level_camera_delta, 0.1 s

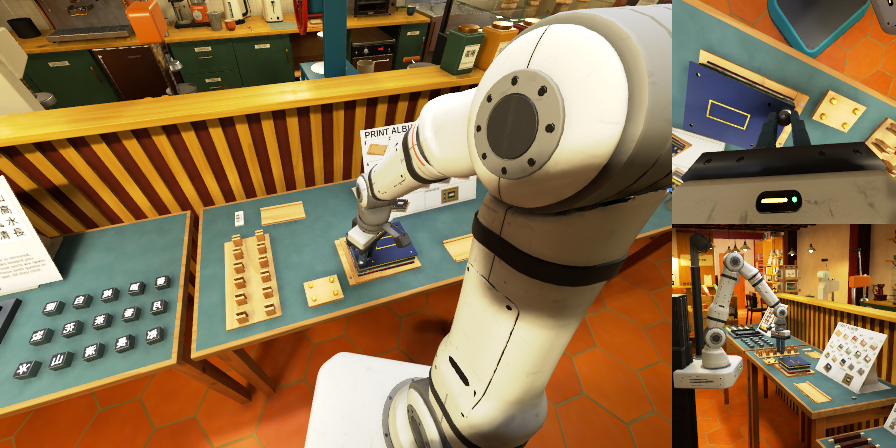R 80 569 389, 0 100 0, -70 0 -71, 19. Base. Head 9 49. Camera 667, 0 75 66, 100 0 0

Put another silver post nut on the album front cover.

R495497514500461500481 E500500
